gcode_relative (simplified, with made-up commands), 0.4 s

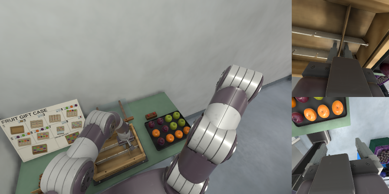R 239 -500 208, 0 0 -100, 0 -100 0, 94. L 409 -67 32, 0 0 -100, 0 -100 0, 24. Base. Camera 16 -35 889, 63 -28 -72, -40 -92 0

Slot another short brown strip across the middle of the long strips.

T2 G91 G1 X-0.4 Y0.8 Z30.0
